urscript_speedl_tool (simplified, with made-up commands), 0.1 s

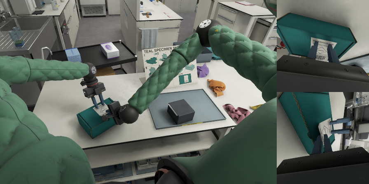R -148 668 657, -56 57 60, -39 -82 42, 8. L -212 679 728, 23 94 -25, 74 0 67, 30. Base. Camera 774, 1 62 78, 100 -2 0

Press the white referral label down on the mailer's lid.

right: speedl(in_tool([-0.003, 0.001, -0.110, 0.00, 0.00, 0.00]), a=5)
right: rq_move(234)
left: speedl(in_tool([0.000, 0.000, 0.000, 0.00, 0.00, 0.00]), a=5)
left: rq_move(185)
set_base([0.000, 0.000, 0.00])
